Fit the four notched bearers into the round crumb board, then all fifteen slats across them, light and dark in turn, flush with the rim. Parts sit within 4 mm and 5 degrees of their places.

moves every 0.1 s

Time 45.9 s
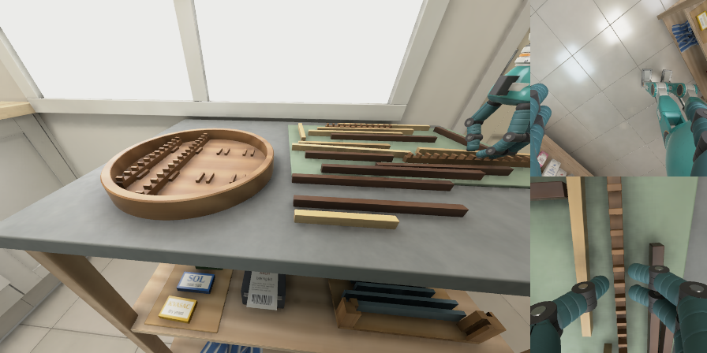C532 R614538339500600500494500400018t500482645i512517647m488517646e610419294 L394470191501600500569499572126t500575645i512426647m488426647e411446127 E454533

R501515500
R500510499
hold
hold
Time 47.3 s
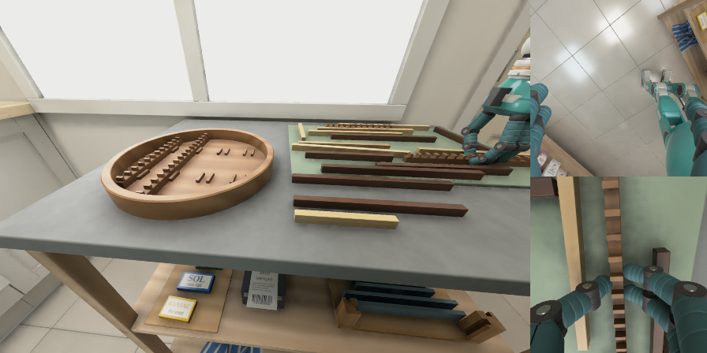C532 R614542339500600500494500400009t500486645i512512646m488512647e611422297 L394470191501600500569499572126t500575645i512426647m488426647e411446127 E454533

Rt500514494i500489496m500492496
Rt500514494m500491496
hold
R500498500
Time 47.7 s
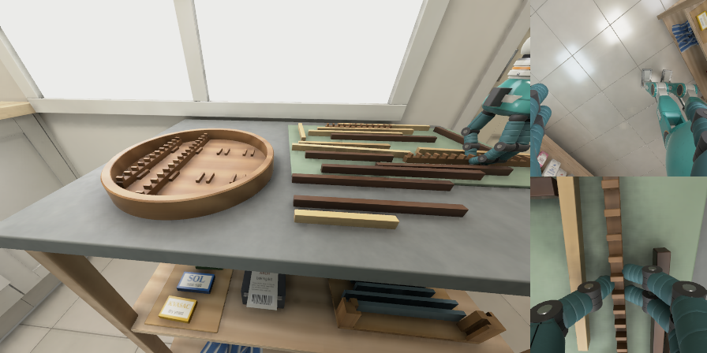C532 R614542339500600500494500400007t500487645i512511646m488511646e611422297 L394470191501600500569499572126t500575645i512426647m488426647e411446127 E454533

R500495500
R500489501
R499482502
R493467505500495500500
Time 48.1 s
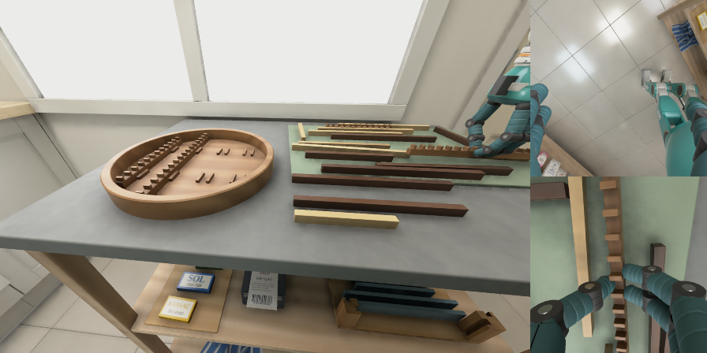C532 R613536340500600500494500400006t500488645i512511646m488511646e610419294 L394470191501600500569499572126t500575645i512426647m488426647e411446127 E454533

R482457507500489500500
R464466505500485500500
R448482501500483500500
R440493498500482500500e492496503
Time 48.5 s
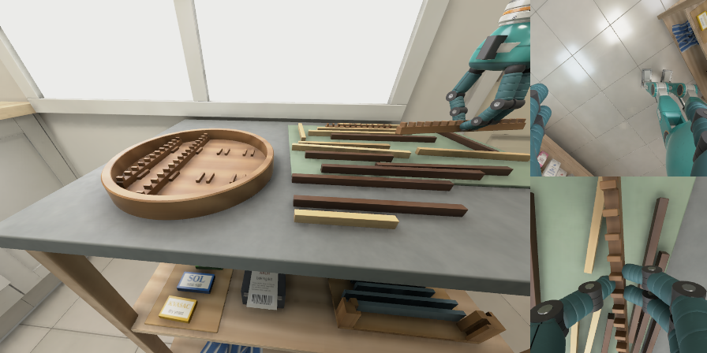C532 R596523341501600501517501402006t500488645i512511646m488511646e607412288 L394470191501600500569499572126t500575645i512426647m488426647e411447127 E454533

R439498496500482500500
R438500496500482501500
R438500496500482501500
R438500497500481501500
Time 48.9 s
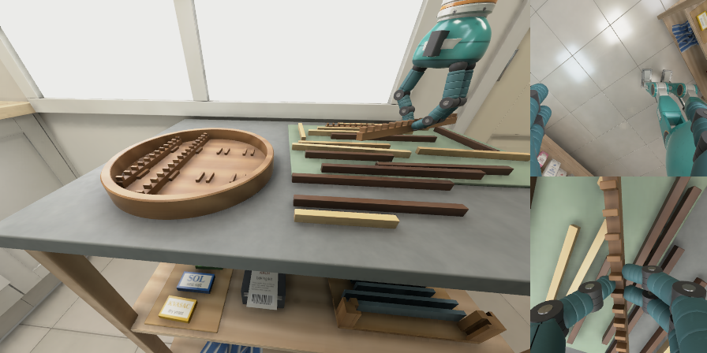C532 R569523339501600501544501410006t500488644i512511646m488511646e603413294 L394470191500600500569499572126t500575645i512426647m488426647e411446127 E454533

R438500499500481500500
R438500500500481500500
R440501500499481501500e505546541
R447500500499484501500e508560542
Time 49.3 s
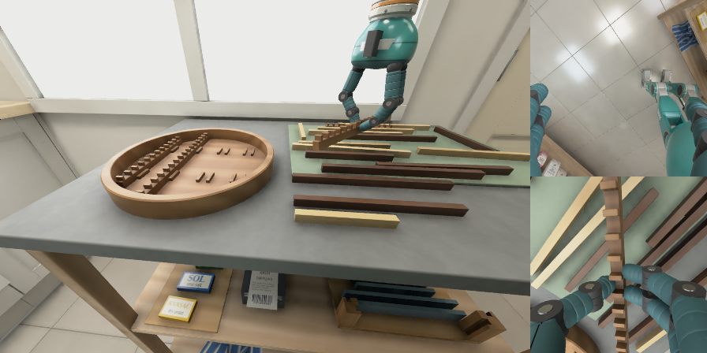C532 R543523338501600500567500426006t500488644i512511646m488511646e603426309 L394470191501600500569499572126t500575645i512426647m488426647e411446127 E454533

R455500501500487501500e507574540
R459500501501488501500e497581538
R454500501501486501500e479582537
R449500500500484500500e459570535
